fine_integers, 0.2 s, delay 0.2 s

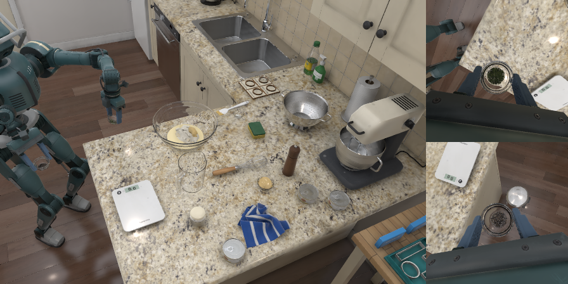R 448 -326 226, 49 -12 -86, -24 -97 1, 57. L 543 37 186, -4 -9 -100, 92 -40 0, 57. Base. Camera 1284 -974 1240, -19 68 -70, 95 31 5
44759,-32571,22590,29476,-3496,8002,5745,54267,3740,18557,25855,16890,-1202,5740,0,0,0

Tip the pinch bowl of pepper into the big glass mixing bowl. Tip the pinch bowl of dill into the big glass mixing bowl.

44753,-32551,22610,29473,-3494,8004,4755,54261,3755,18571,25854,16887,-1206,4759,1071,2694,-246
